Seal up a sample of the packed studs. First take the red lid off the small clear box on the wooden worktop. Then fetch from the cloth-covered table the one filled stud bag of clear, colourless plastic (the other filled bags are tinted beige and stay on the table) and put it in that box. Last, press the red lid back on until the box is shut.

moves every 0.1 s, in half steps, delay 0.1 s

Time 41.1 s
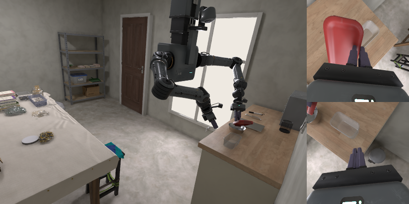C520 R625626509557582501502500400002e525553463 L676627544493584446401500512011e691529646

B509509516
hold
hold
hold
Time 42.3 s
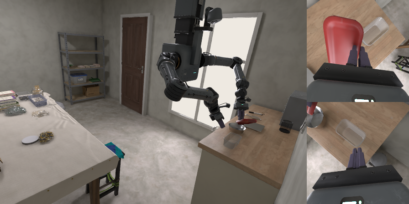C520 R630626511557582503504500400002e532553462 L680627548495584446400500509011e693529649

hold
hold
hold
hold
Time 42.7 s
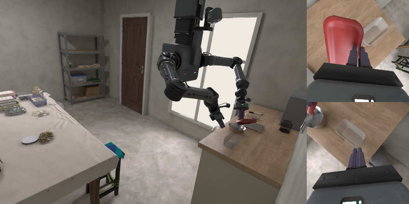C520 R630626511557582503504500400002e532553462 L680627548495584446400500509011e693529649

R507502502498494501500
R516502508497486502500
R530504512494474502500
R541508516492462503500
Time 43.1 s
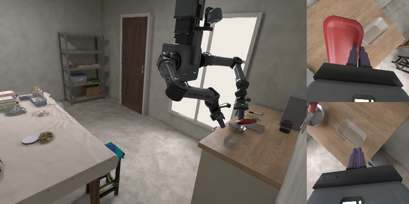C520 R633627513555583507516498401002e536552462 L680627548495584446400500509011e693529649

R547508521491454505500
R551508523489452506500
R554510524489452506500
R555512525489452506500
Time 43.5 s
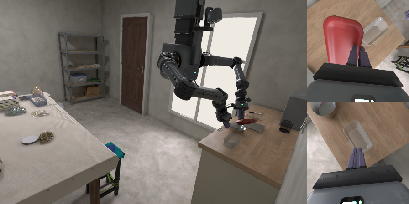C520 R643629517548586518546492411002e551550465 L680627548495584446400500509011e693529649

R557510524488452504500
R558510526488452504500
R557514524489454506500
R552522521491458505500
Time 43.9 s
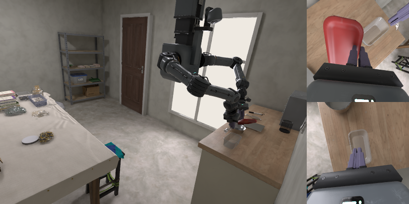C520 R656631523536589526575488435002e570546474 L680627547495584446400500509011e693529649

R537532514494470502500
R522546508496482501500
R511560504
R505566503
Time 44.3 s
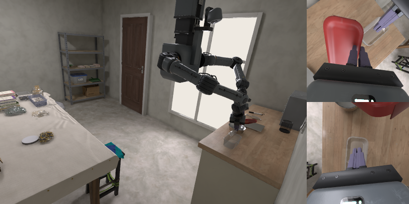C520 R663640525529591529587488452002e579549482 L680627548495584446400500509011e693529649

R504568505500500500500
R504568505
R504558505
R504546505
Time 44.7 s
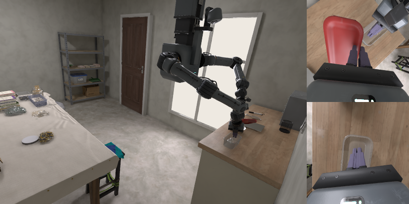C520 R664655526529591529587488452002e581557488 L680627548495584446400500509011e693529649

R503530500
R501516502
R500506500
hold
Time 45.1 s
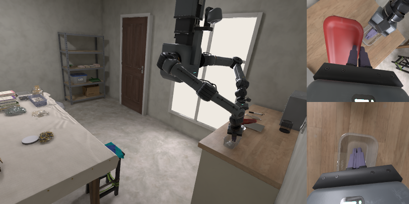C520 R665661527529591529587488452002e582560491 L680627548495584446400500509011e693529649

hold
hold
hold
R500500500500500500522
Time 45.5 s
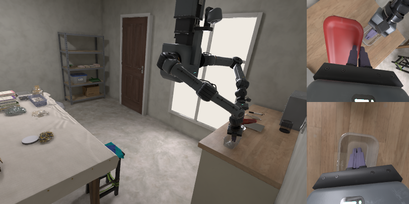C520 R665661527529591529587488452002e582560491 L680627548495584446400500509011e693529649

L498502501502502499500
L498502501506506498500
L497504502509512495500
L495508504512516493500
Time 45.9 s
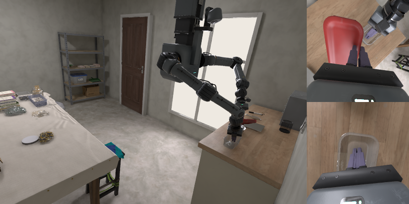C520 R665661527529591529587488452011e582560491 L680627548494585448401501512011e693529647

L494510505515518493500e506496472
R500498500 L494510505517520492500e506502472
R499488498 L494510505517522492500e504502464
R496476495 L494510505517520492500
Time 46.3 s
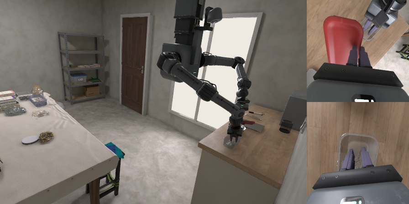C520 R665660527529591529587488452024e582559490 L678630549492592461405504529011e695528640

R494456489 L494510505517520492500
R489440489 L494510505517522492500
R482436481503508500500 L494508505517522492500
R475438474506518498500 L494510505518520494500
